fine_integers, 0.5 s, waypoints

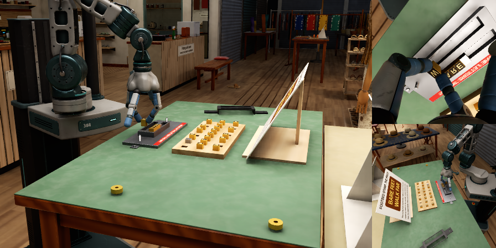R 363 90 68, 0 0 -100, 90 43 0, 15, tips 0 -17 158, 119 0 143, 0 17 158, -119 0 142. Base. Camera 1358 -717 400, -68 69 -27, 71 70 0
36324,8973,6790,-16753,-26559,-36,1482,0,-1672,15754,11920,0,14251,0,1710,15792,-11923,0,14248,0,0,0

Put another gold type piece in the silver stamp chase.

36605,8688,5190,-16758,-26598,-9,23,0,-1417,15708,11958,0,14230,0,1230,15575,-11960,0,14228,16,1,2
